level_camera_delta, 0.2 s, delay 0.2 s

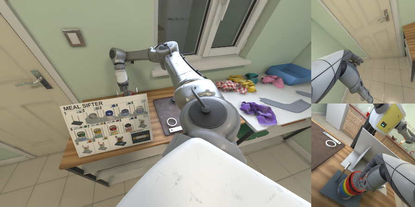R -190 446 554, 0 100 0, 25 0 -97, 1, tips 17 38 134, 17 63 135, 7 48 72, -11 45 64. L -620 254 -161, 0 100 0, 78 0 -62, 104, tips 9 10 133, 25 -112 135, 6 -113 135, -11 -113 131. Base. Head -51 45. Camera 626, 0 71 70, 100 0 0

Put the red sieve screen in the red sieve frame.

R501506500500500500499t500504499i501496499m500500499r500500500 L500500500500500500500 B500500500 E501500
